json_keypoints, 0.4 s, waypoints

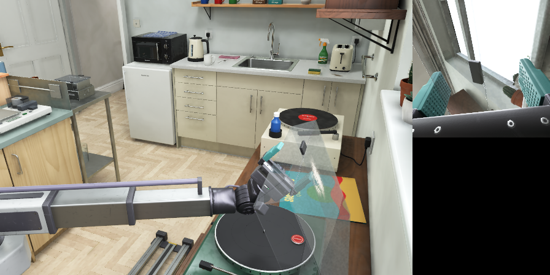R 381 -811 398, -5 -62 78, -6 -78 -63, 93. Base. Camera -362 -892 803, 84 35 -42, 38 -92 -2
{"arm": {"points": [386.4, -735.6, 304.5, 383.8, -766.5, 433.5, 377.3, -854.5, 362.6]}, "base": [0.0, 0.0, 0.000]}

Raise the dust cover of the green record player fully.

{"arm": {"points": [385.1, -797.5, 304.9, 381.5, -824.9, 434.8, 373.8, -915.2, 365.6]}, "base": [0.1, 0.0, 0.000]}
